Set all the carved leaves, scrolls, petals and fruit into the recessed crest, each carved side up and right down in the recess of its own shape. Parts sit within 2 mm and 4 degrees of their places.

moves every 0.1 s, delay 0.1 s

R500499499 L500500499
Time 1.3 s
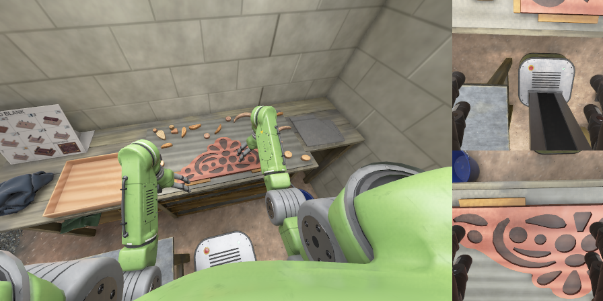C556 R535660353500600500402500479126t518426647i518574647m482574647r482426647e543613278 L444647303500600500598500521126t518574647i518426647m482426647r482574647e450613231

B504498502
B513493507
B525486515
B536480521
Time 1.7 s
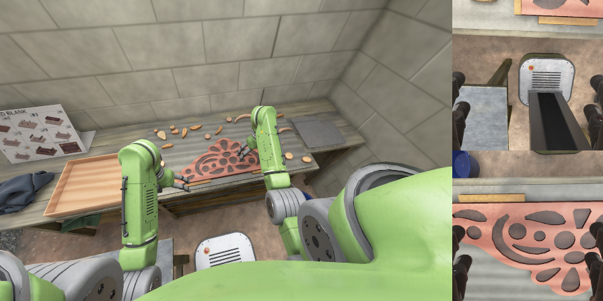C555 R535659354500600501402500479126t518426647i518574647m482574647r482426647e544614281 L444647304500600501598499521126t518574647i518426647m482426647r482574647e450613234

B544475525
B549473528
B550473529
B548474528
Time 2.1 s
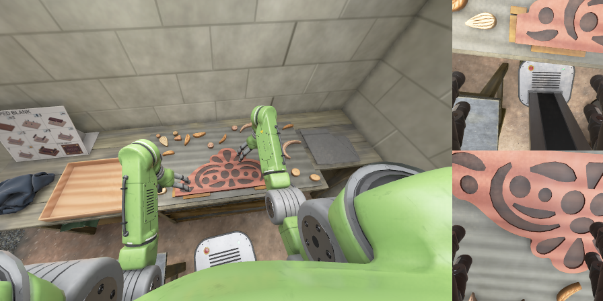C556 R534661353500600500402500479126t518426647i518574647m482574647r482426647e542613277 L443647302500600500598500522126t518574647i518426647m482426647r482574647e449613230

L498499496 B542477524
R498497495 B533482519
B522488513
B510494506
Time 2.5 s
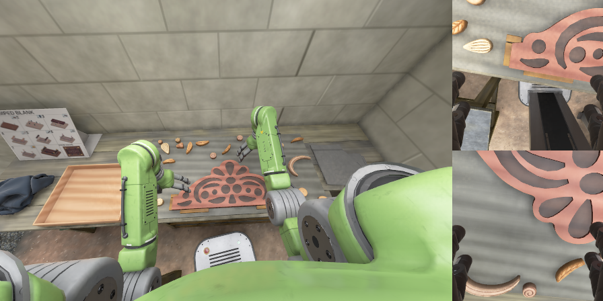C556 R534661352500600499402500479126t518426647i518574647m482574647r482426647e543613275 L443647301500600500598500522126t518574647i518426647m482426647r482574647e449612228

hold
hold
hold
hold
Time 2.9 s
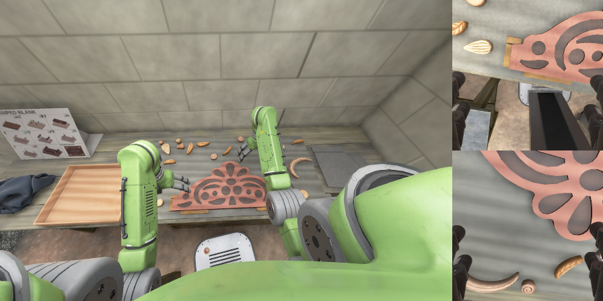C555 R535660353500600500402500479126t518426647i518574647m482574647r482426647e543613279 L444647303500600501598500522126t518574647i518426647m482426647r482574647e450613232

hold
hold
hold
hold
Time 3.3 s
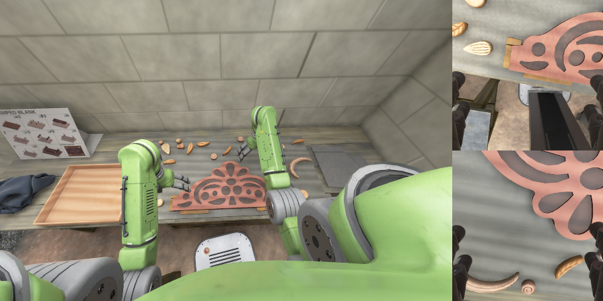C556 R535660353500600500402500479126t518426647i518574647m482574647r482426647e543613277 L444647302500600500598500522126t518574647i518426647m482426647r482574647e449613230

hold
R494499504500505500500t500504500i500496500m500496500r500504500 L500500499t500495500i500505500m500505500r500495500
R486500513500510500500t500510500i500490500m500490500r500510500 L500502502t500490500i500510500m500510500r500490500
R478501522500516500500t500512500i500489500m500489500r500511500 L499505504t500488500i500512500m500512500r500488500
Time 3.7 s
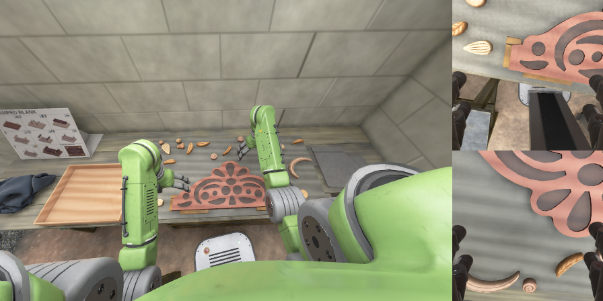C555 R532660356500600500401500486122t518431647i518569647m482569647r482431647e542614282 L444648303500600500598500522121t518569647i518431647m482431647r482569647e449613232

R472501528500522500500t500510500i500489500m500489500r500511500 L499507505t500490500i500511500m500511500r500489500
R465502534501527500500t500507500i500489500m500489500r500511500 L499511506t500493500i500511500m500511500r500489500
R461502537501530500500t500505500i500489500m500489500r500511500 L500514505t500495500i500511500m500511500r500489500
R463501534501528501500t500505500i500489500m500489500r500511500e489498523 L500515504t500495500i500511500m500511500r500489500e500509503
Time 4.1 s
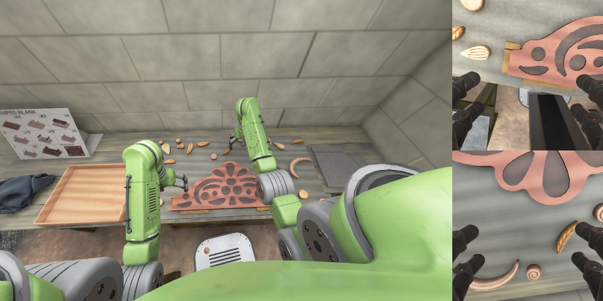C556 R517661370501600499403501525096t518442647i518555647m482555647r482445647e535613297 L443653305500600500598500522096t518557647i518445647m482445647r482555647e449617233

R469501530502524501500t500506500i500489500m500489500r500511500 L500514503t500494500i500511500m500511500r500489500
R475501524501520500500t500507500i500489500m500489500r500511500 L500512502t500493500i500511500m500511500r500489500
R481500518501515500500t500508500i500489500m500489500r500511500 L500509502t500492500i500511500m500511500r500489500
R488501511501510501500t500509500i500489500m500489500r500511500 L500506501t500491500i500512500m500512500r500488500e500500500
